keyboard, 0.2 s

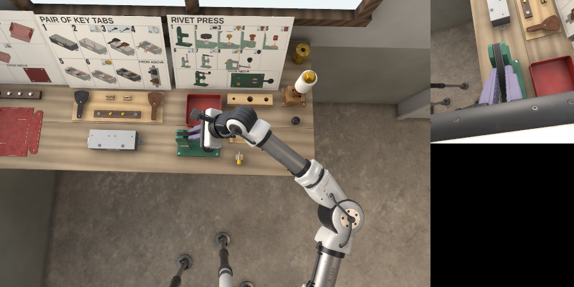R -77 851 187, -63 78 1, 3 1 100, 12. Camera 1066, -1 98 18, 100 1 0

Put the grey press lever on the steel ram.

> f4 x12
